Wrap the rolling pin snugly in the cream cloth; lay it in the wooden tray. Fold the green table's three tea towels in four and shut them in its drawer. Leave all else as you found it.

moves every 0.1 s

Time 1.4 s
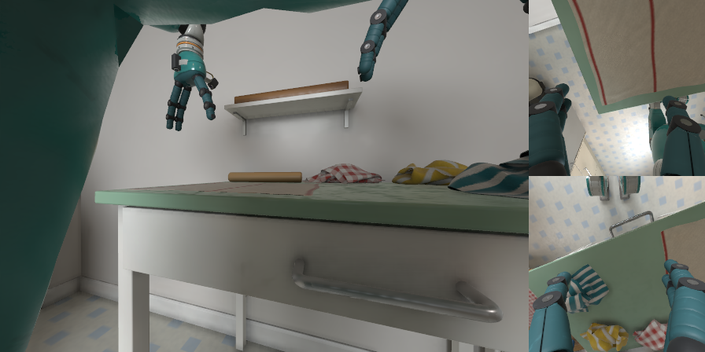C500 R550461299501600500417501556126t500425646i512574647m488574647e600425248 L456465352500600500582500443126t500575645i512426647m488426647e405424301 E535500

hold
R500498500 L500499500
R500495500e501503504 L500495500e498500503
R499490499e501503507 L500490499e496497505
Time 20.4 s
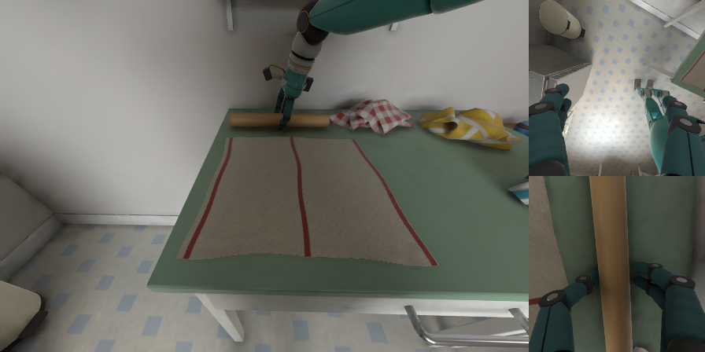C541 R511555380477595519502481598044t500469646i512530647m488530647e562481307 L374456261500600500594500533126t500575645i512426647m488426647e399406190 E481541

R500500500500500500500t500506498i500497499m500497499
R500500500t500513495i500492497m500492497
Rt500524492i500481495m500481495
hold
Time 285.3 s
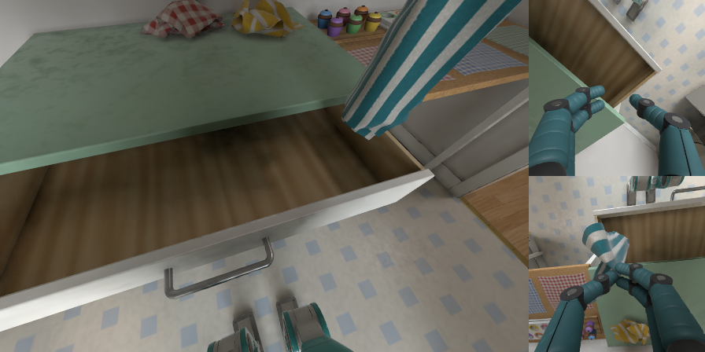C557 R546496316501600501404501473000t500494644i512506645m488505646e614426286 L401515256505599516447516417035t500526646i512475646m488475646e373481180 E483557

R506522498
R507523498499500501500
R505521499499499501500
R502519500
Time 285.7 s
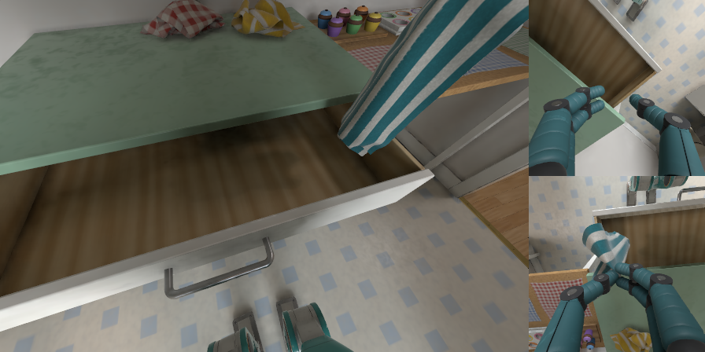C557 R549506316500600500404500473000t500494644i512506645m488505646e616429286 L401515256505599516447516417035t500526646i512475646m488475646e373481180 E483557

R500518500e497503504
R500518499e497503504
R501518500e497504504
R502519500e498506504
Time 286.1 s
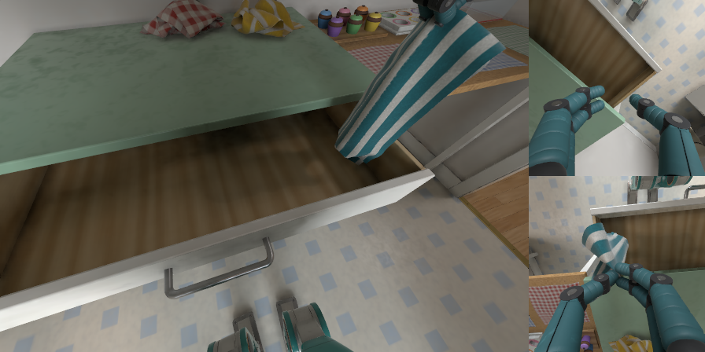C557 R549514316500600500404500472000t500494644i512506644m488505646e615431288 L401515256505599516447516417035t500526646i512475646m488475646e373481180 E483557

R501518500501499500500
R501518499
R501518499
R500518500
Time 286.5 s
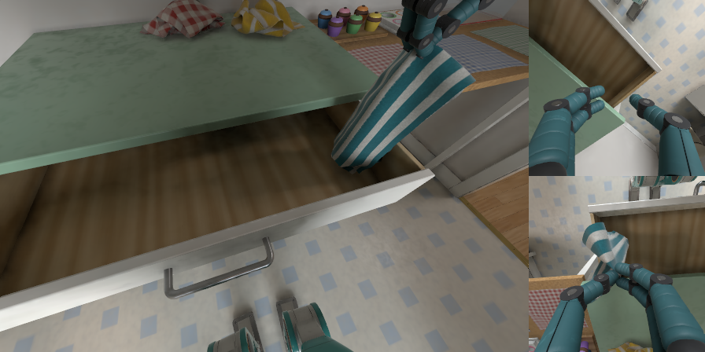C557 R550522316500600501404500471000t500494644i512506644m488505646e614434290 L401515256505599516447516417035t500526646i512475646m488475646e373481180 E483557

R497515500500499498500
R494512498501499497500
R492511497501500497500
R492511497501500497500
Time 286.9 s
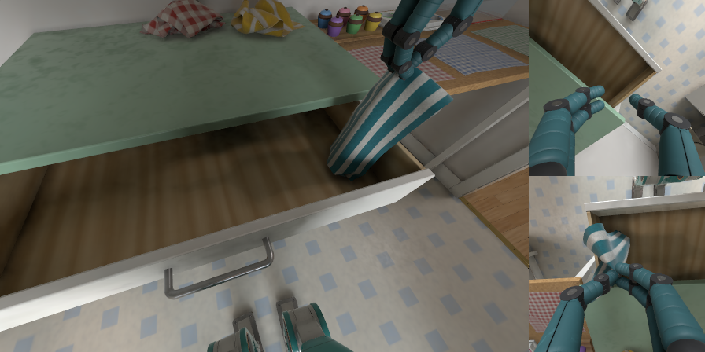C557 R547528315503600501404503471000t500494644i512506644m488505646e610437294 L401515256505599516447516417035t500526646i512475646m488475646e373481180 E483557

R492511498501499497500
R492511498501499497500
R493511497501500497500
R492512497501500496500
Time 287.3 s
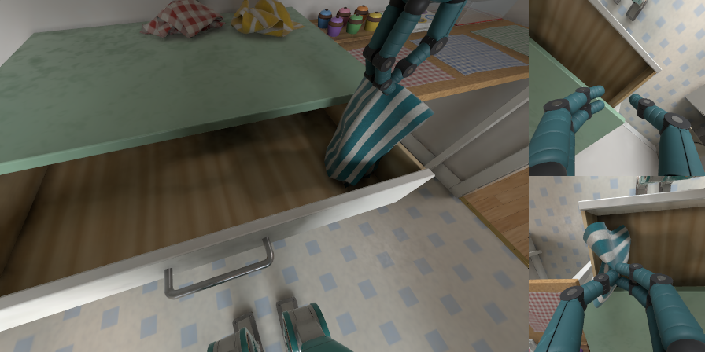C557 R545532314507600503405508470000t500494644i512506644m488505646e604439298 L401515256505599516447516417035t500526646i512475646m488475646e373481180 E483557

R490513497501499496500
R488513497501499496500
R488514497501500496500e477506512
R488514496502500496500
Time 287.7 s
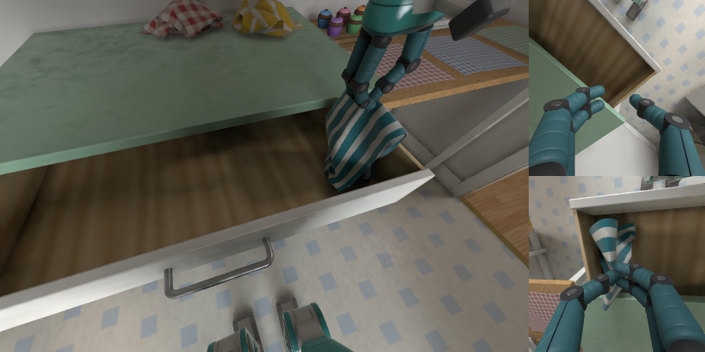C557 R540539313514599505406515470000t500494644i512506644m488505646e595443304 L401515256505599516447516417035t500526646i512475646m488475646e373481180 E483557

R487513496502500496500
R488513496501500496500
R493508498
hold
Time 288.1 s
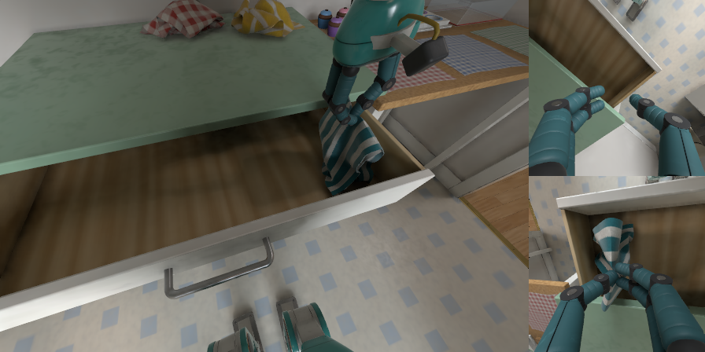C557 R535544311519598506407520470000t500494644i512506644m488505646e587446307 L401515256505599516447516417035t500526646i512475646m488475646e373481180 E483557

hold
R500500500500500500500
hold
R497503499500500499500
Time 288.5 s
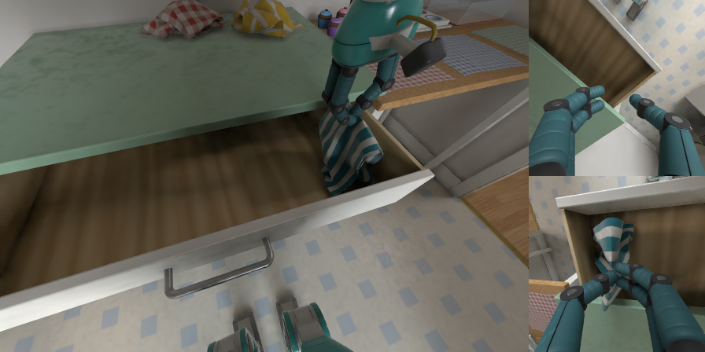C557 R535544311520598507407521470000t500494644i512506644m488505646e587446307 L401515256505599516447516417035t500526646i512475646m488475646e373481180 E483557

R492509497501500497500
R488513496502500496500
R487514496502500495500
R488514497501500495500
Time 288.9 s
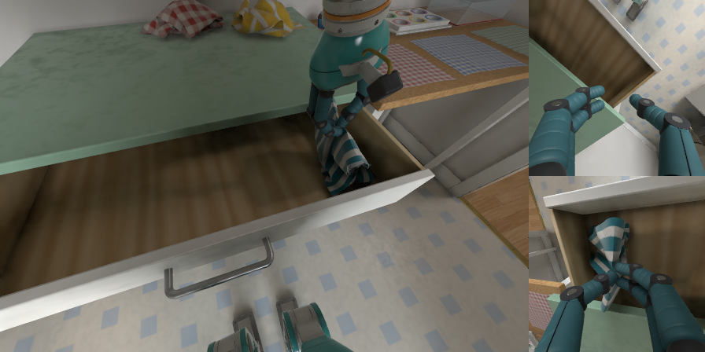C557 R530550309526596509408527471000t500494644i512506644m488505646e578450310 L401515256505599516447516417035t500526646i512475646m488475646e373481180 E483557

R488514496501500496500
R488514496501500496500
R488514496502500496500
R487513496502500496500
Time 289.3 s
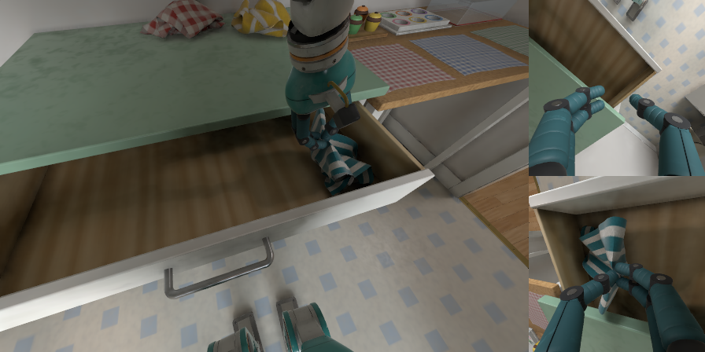C557 R525556308532594511410534471000t500494644i512506644m488505646e568456311 L401515256505599516447516417035t500526646i512475646m488475646e373481180 E483557

R487512496501500496500
R488512497501500496500
R488512497502500496500
R488512496502500496500
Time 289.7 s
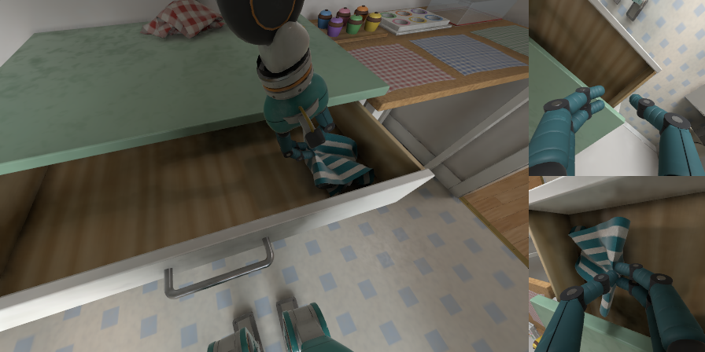C557 R520561306538592513413540472000t500494644i512506644m488505646e558462311 L401515256505599516447516417035t500526646i512475646m488475646e373481180 E483557

R488512496501500495500e475511496
R488512496501500495500e475511495
R488512497502500496500e478512495
R488513496502500496500
